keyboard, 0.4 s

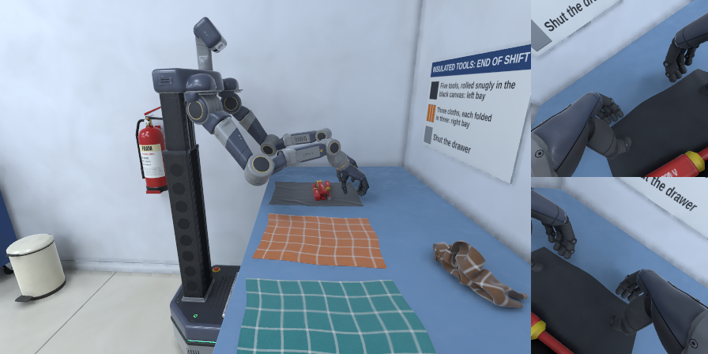R 350 422 1112, 1 98 18, 100 -1 -1, 40, tips 15 19 125, 21 74 125, 4 75 125, -12 75 121, -28 77 109. L 370 422 1272, -4 98 -18, -97 0 22, 40, tips 15 -20 124, 21 -74 125, 4 -74 125, -12 -75 121, -28 -77 109. Base. Camera 1282, -1 30 95, 100 4 0

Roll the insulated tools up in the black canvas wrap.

R> a5 f15 s4 k3 q2 l1 L> a3 f16 w4 i2 e1 l2
